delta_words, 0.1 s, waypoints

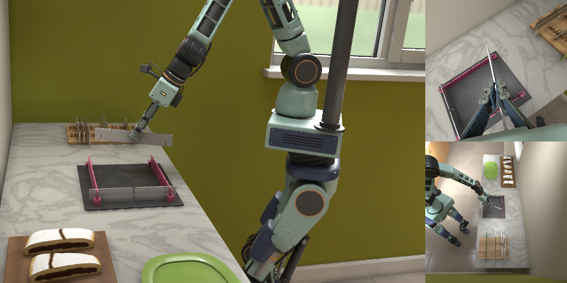R -181 439 1436, -49 87 2, 4 0 100, 2. Camera 567, 2 30 95, 100 -8 0

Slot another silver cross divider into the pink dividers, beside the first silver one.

R right 8 down 11 near 69 ccw 13 close 2
